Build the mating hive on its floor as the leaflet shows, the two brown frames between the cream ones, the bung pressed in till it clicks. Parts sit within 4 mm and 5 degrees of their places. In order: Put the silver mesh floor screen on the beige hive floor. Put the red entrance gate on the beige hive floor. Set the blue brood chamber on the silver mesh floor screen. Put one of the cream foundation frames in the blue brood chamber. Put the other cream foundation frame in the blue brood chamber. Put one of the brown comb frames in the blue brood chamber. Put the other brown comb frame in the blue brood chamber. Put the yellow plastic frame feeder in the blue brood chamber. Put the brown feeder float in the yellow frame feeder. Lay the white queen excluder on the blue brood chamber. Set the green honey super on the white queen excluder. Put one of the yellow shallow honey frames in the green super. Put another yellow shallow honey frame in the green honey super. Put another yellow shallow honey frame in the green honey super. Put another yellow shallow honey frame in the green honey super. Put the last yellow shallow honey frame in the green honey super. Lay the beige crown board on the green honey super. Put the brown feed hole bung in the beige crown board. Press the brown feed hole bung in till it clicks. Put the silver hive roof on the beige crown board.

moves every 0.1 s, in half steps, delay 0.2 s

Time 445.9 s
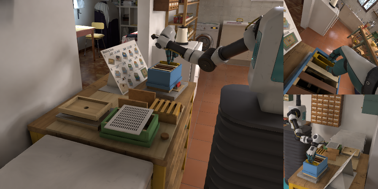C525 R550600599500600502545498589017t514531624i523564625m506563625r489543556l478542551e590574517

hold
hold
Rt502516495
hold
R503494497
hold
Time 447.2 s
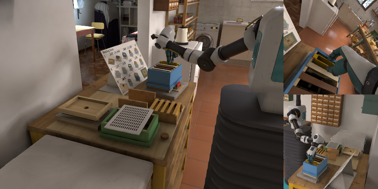C525 R549601599500600502549498587017t514531624i523563625m506563625r489543556l478542551e588573516

R507498504
R507500506
R507500506
R508496500
R511496494
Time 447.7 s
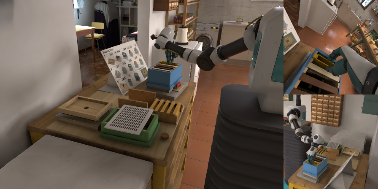C525 R549602600500600502549499587017t514531624i523563625m506563625r489543556l478542551e588572517

R508496491
R504496491
R501496488
R501496488
R501496494
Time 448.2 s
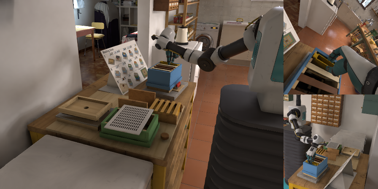C525 R550602599500600502549498587017t514531624i523563625m506563625r489543556l478542551e590574517

R502496498
R500496500
R498496500
hold
hold
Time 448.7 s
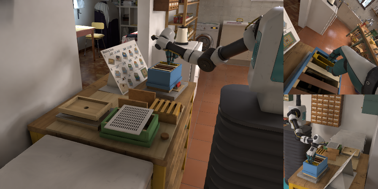C525 R550602599500600502549498587017t514531624i523563625m506564625r489543556l478542551e589573516

hold
Rt501508498i500496499m500496498
Rt501500500i500500501m500500501
Rt500498500i500502500m500502500
Rt500498500i500503500m500503500
hold
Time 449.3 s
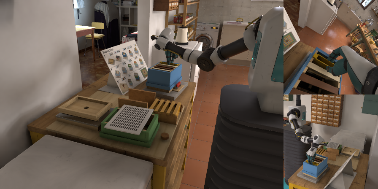C525 R550602599500600502549498587019t514530625i524564626m506564626r489543556l478542551e589573516

Ri500501500
R503490497
R503476497m500502501
R502462498t500498500i500499500r500499501l500499501
R501456496i500499500l500500503
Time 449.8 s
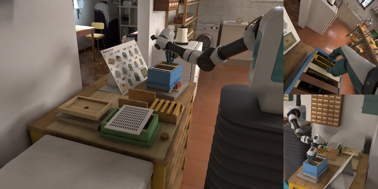C525 R550601599500600502549498587022t514529625i524566625m506566625r489543556l478542551e589573517

R501464496t501499500i500501500m500499500r500498506l500499504
Ri500501500r500499504l501497504
Rr500498507l501498505
Rl501500503
Rr500499505l501501503
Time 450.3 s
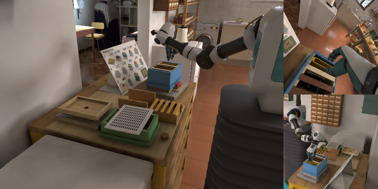C525 R549594599500600502549498587024t515527625i524566625m506566626r490541560l478540555e588571518

Rr500500502l501500502
hold
Rr500500501
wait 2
R498492491498494500500t500504499i500499500m500498499
R495490485494484499500t501509498i500497499m500496498r500501498l500500499
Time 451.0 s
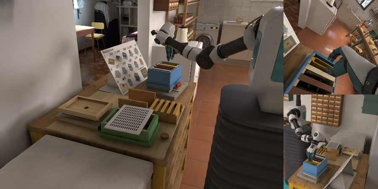C525 R550595599500600502549498587024t515527625i524566625m506566626r490540566l479539559e588571518

R491486476492474498500t500503499i500499500m500498499r500500499l500499500
R488484471492468498500t501506498i500497499m500497499r500500498l500500499
R486484468490464500500t500496501i500500501m500502501r500500501l500500501
R487484466490462500500
R487484466492462500500t499495502i500501501m500502501
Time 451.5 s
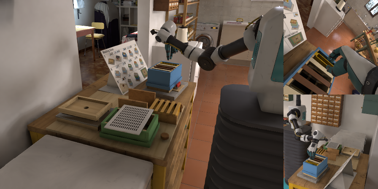C525 R547592594502600495528504596014t516534623i524563625m506563624r490540565l478539559e591573518

R485484466492460498500
R487484466492460498500
R487484465492460498500
R487486465494462501500
R487488465494462501500
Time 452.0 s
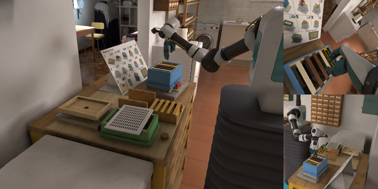C525 R543589585506599489490511599021t515529625i524564626m506565625r490540566l478539560e596575519

R489490467496462499500
R489490467496462499500
R490492463496460499500
R490492463496460499500
R491494463498460500500
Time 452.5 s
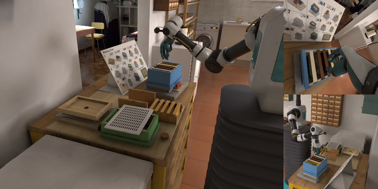C525 R540588577511599488460515590021t515529625i524564626m506565625r490540566l478539560e601576520

R491494463498460500500
R492498461498462500500
R492500461496462499500
R494502462496460499500
R496504462498460500500
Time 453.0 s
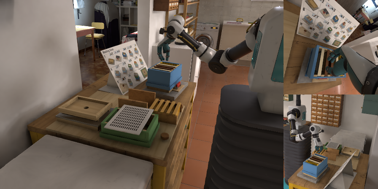C525 R537588568515598491432517571021t515529625i524564626m506565625r490540566l478539560e606577520

R496506460498462500500
R497508458498462500500
R497510458498460500500
R499512459498460500500
R499514459498460500500
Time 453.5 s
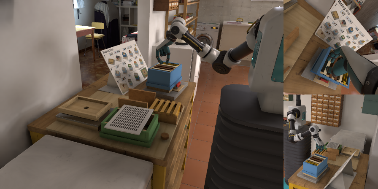C525 R536590559519598496411519542021t515529625i524564626m506565625r490540566l478539560e611578521

R501516459498462502500
R501518457496462501500
R503520458496460499500
R505522458496460501500
R507526457496460501500
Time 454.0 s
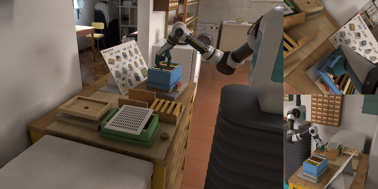C525 R536595549520598500402519509021t515529625i524564626m506565625r490540566l478539560e616579521

R509526457498462502500
R509528457497462503500
R509530457495460503500
R511534457493460503500
R513536458495462505500
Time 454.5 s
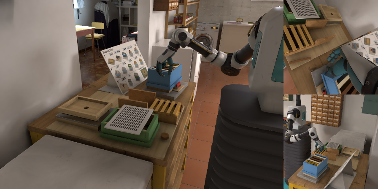C525 R539603538517598504405517473021t515529625i524564626m506565625r490540566l478539560e622581520

R517536459495462505500
R519538459494462507500
R519540459494462507500
R521542458494462507500
R523542458492462509500
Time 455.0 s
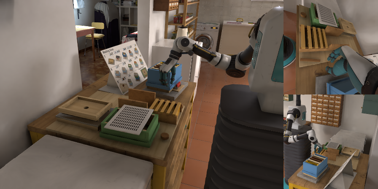C525 R542614528510599505419511442021t515529625i524564626m506565625r490540566l478539560e628583518

R525542460492464509500
R524542462494466509500
R521536468494472509500
R515526477496480507500
R509512488497490503500
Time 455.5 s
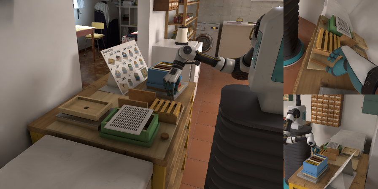C525 R548625519502600501440502420021t515529625i524564626m506565625r490540566l478539560e634585515

hold
hold
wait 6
R496498499
hold
hold
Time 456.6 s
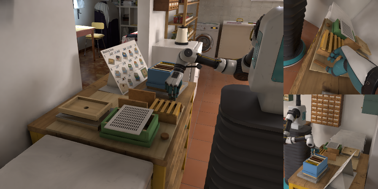C525 R549627517500600500444500417021t515529625i524564626m506565625r490540566l478539560e635585515

hold
R500520498502498500500
R500538498
R500544498
R500534498
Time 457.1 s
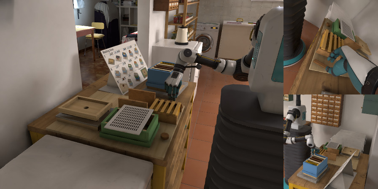C525 R549631517500600500445500417021t515529625i524564626m506565625r490540566l478539560e634588512

R500520498
R500506500
hold
hold
hold
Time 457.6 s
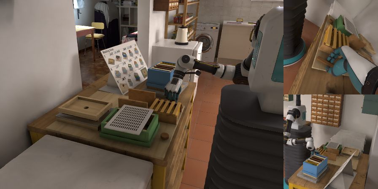C525 R549636518500600500445500417020t515529625i524564626m506564625r490540566l478539560e633590510

Rt500507500i500494500m500496501
hold
Rt500507500i500494500m500495500
Rt500506499i500494499m500494499
Rt500502499i500498499m500498499
Rt501508497i499496498m500496498r500500499l501500499
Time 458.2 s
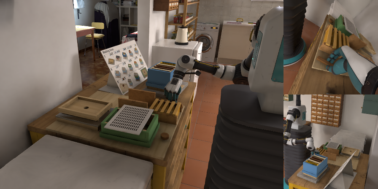C525 R549636518500600500445500417011t515534625i524559626m506560626r490540566l478539560e633591510

Rt502516495i498494498m500494497r500500497l501500497
Rt502520493i498491497m499492496
R500488498r500500497
R500472498t502517494r500500497l501500497
R496450499500502500500
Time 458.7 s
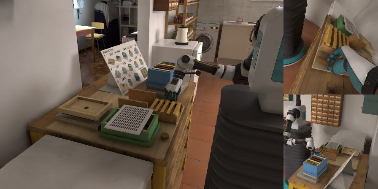C525 R549636518500600500445500417008t515536624i524559626m506559625r490540563l479539557e633590510

R492430500502508500500r500500497
R482424506506516499500r500501497l500500498
R473434513509526498500
R467446520511534496500r500501497l500500498
R467450522513538499500
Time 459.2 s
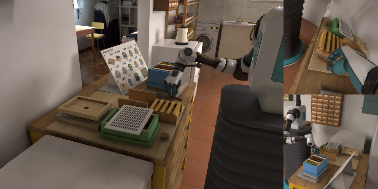C525 R546621519501600504436504423008t515536624i524559626m506559625r490541559l479539554e633584516

R471452522510538500500
R474454525510538500500r500501499l500501499
R478456528510538500500
R480458528510538502500
R482458529508538502500r499501499l500501499
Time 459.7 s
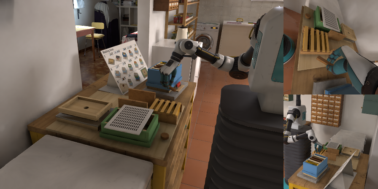C525 R539610526504599511416510447008t515536624i524559626m506559625r490541557l479540552e629584517

R485460532508540502500
R487464532505540503500
R489466532505538503500
R493468533505538503500
R494470536505538503500
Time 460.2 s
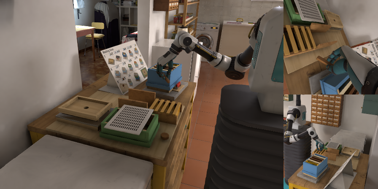C525 R536601535507599515403510480008t515536624i524559626m506559625r490542556l478541551e624584517

R496474536503538503500
R498476536503540503500
R500478537503540503500
R500478537503538505500
R502480539501538504500
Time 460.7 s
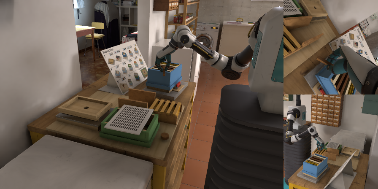C525 R535594545510598515401508514008t515536624i524559626m506559625r490542556l478541551e620585516

R506484540501540504500
R506486540502540502500
R506486538502538502500
R506488538499538504500t501517494i498490496m500493497r500501500l500501500
R508490541499540504500
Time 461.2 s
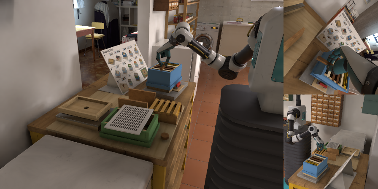C525 R536591555511599512412504547008t515536624i524559626m506559625r490542556l478541551e615584516

R510494541501540504500
R510494539501540504500
R512496539499538504500
R512496539499538504500
R512498539499540504500
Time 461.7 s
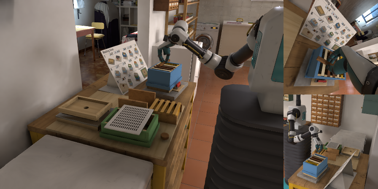C525 R538590566510599507434502575008t514536624i523558625m506559625r490543556l478542551e611583516

R512500539499540504500
R512500537499538504500
R512502537499538504500
R514502538500538502500
R514504538500540502500
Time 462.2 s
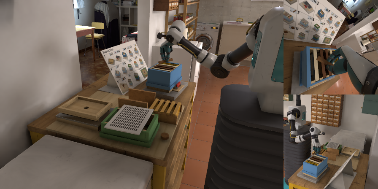C525 R541590577508600502463501593008t514536624i523558625m506559625r490543556l478542551e605582517

R514504538499540504500
R515506536501540504500
R515506536501538504500
R515508534499538504500
R515506534499540504500
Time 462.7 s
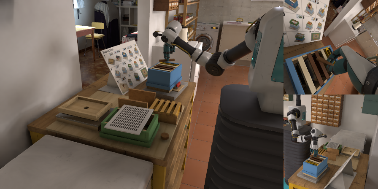C525 R544593587505600498498502600008t514536624i523558625m506559625r490543556l478542551e599578517

R514506532501540504500
R514506530502538502500
R515506528502536502500
R513506523502532502500
R511504517502526502500
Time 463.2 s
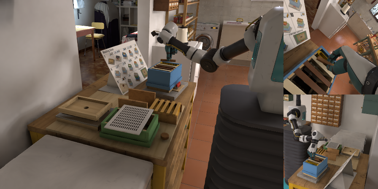C525 R548595596501600496532503595008t514536624i523558625m506559625r490543556l478542551e591573518

R507502508500516502500
R504498501
hold
hold
hold
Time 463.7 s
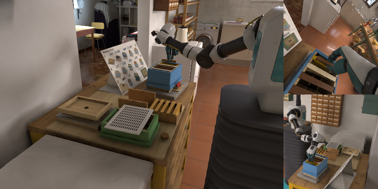C525 R549597600499600496547504588008t514536624i523558625m506559625r490543556l478542551e588570518

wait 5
R503494497
hold
R505494497
hold
hold
hold
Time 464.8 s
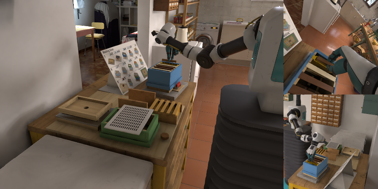C525 R550597600499600496546504589008t514536624i523558625m506559625r490543556l478542551e589570519

R500498498499504487500
R500500498497508477500
R497500495497508477500
R499500496498506481500
R503502497t503518494i499491497
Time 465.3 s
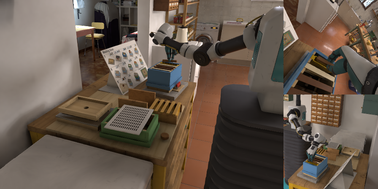C525 R550597600510599494550500586008t514536624i523558625m506559625r490543556l478542551e581565517

R503506497501500496500
R505506497
R503504497
R500502498503500505500
R498502498505500507500
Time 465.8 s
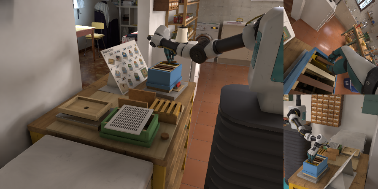C525 R550599600515599494551498586008t515536624i524558625m506559625r490543556l478542551e579563516

R501500496507500514500
R505500495508500518500
R507500495509500516500
R507500495506500511500
R503498495503500507500
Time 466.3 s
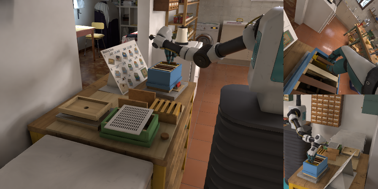C525 R550601600504600500551498586008t515536624i524558625m506559625r490543556l478542551e586570517

hold
hold
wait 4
Rt501509497i499495498m500496498
Rt500501500i500499500m500499500
Rt500498500i500502500m500502500
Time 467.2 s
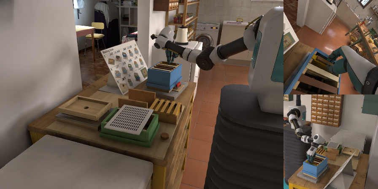C525 R550601600501600501551499586008t515536624i524558625m506559625r490543556l478542551e587572517

Rt500496500i500504500m500504500
Rt500494500i500507500m500507500r500499502l500499501
Rt500495500m500506500r500500504l501498505
Ri500503500m500502500r500499505l501499503
Rt501499500r500499503l501498505
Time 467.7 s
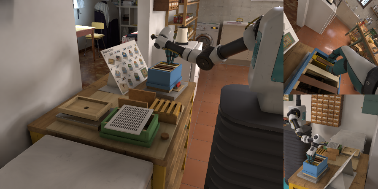C525 R550601600501600501551499586019t514530625i524564626m506564625r490543557l478542552e587572517

R503488497i500499500r500497504l501499504
R503474497m500499500r500498504
R500462498
R500458498t500501500r500500502l500500502
R503466497r500500502
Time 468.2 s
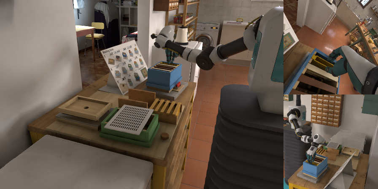C525 R550598600501600501551499586021t515528625i524565626m506565625r490540564l479539558e587571517

hold
hold
hold
hold
hold
hold
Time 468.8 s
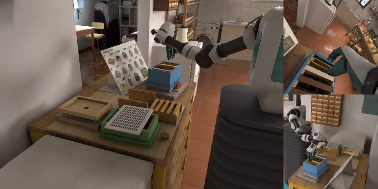C525 R550594600501600501551499586020t515529625i524565626m506565625r490540566l478539560e587570518

hold
Rt500497500i497485497m498484495r501495497l501499495
Ri497481493m499482491
Ri497481492m499482490l501499495
Ri498486492m500483488
Ri499489493m500485487
Ri499492493m500486486
Ri500495494m500489486
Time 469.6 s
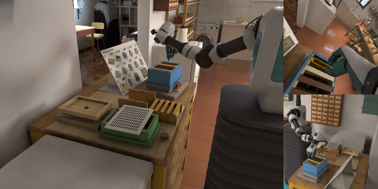C525 R550594600501600501551499586000t515526625i520542617m505540613r491535563l479538554e587570518

Ri499497495m501493489
Ri500497495m501496491
Ri500497495m500498492
Ri500498494m500499492
Ri500498494m500499492
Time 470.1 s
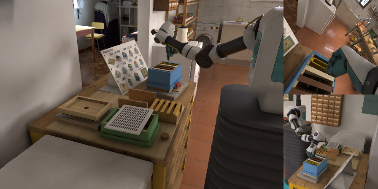C525 R550594600501600501551499586000t516525625i519534608m506528596r491535563l479538554e587570518

Ri499498494m500500493
R498490491i500498493m500501493
R494482480i500498494m500501494
R488476463498498498500i500499494m500501494
R479474444499496494500i500499494m500502494
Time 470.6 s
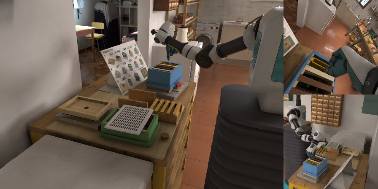C525 R550593599501600501551499586000t516525625i519531598m505529585r491535563l479538554e586570518

R471478434501496494500i500499494m500502494
R467490434503496495500i500499493m500502494
R469500442503496495500i500500493m500503494
R477506456503498495500i500500494m500503495
R485504472i500500494m500503495
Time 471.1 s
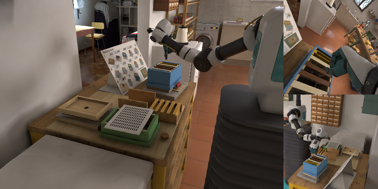C525 R543589585505600502548496587000t515525625i519530590m505531576r491535563l479538554e582575510

Ri500501494m500504496
Ri500501494m500504495
Ri500502495
Ri500502495
Ri500502495
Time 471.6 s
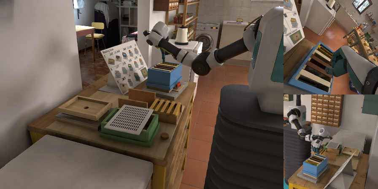C525 R540590581507600503548494588000t515526625i519532580m505537568r491535563l479538554e580576508

Ri500502495 B500504501
R501496496i500502496 B499512503
B498522506
B497531508
B496539511
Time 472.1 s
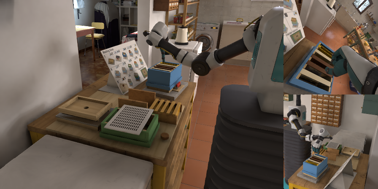C525 R538591577507600503547494588000t515526625i519535572m505538567r491535563l479538554e578576503

B496546513
B495553514
B494558515
B494562517
B494565518
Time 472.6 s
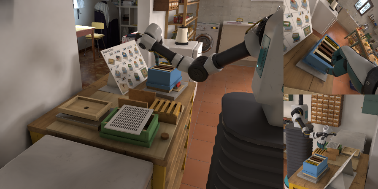C525 R526591551507600504543494590000t515526625i519535572m505538567r491535563l479538554e568576477

B494566518
B493567518
B493567518
B493565518
B494562517
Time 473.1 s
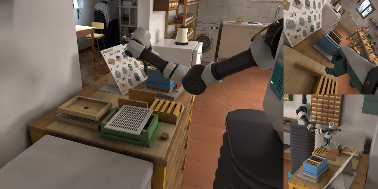C525 R509590512506600504538494592000t515526625i519535572m505538567r491535563l479538554e556576440

B495557516
B495551514
B496544512
B497536510
B497529508
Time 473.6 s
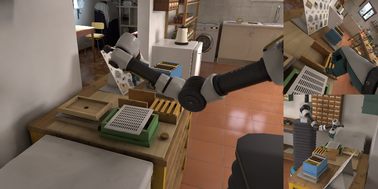C525 R495590473506600505532494595000t515526625i519535572m505538567r491535563l479538554e548576409

B498520505
B499511503
hold
hold
hold
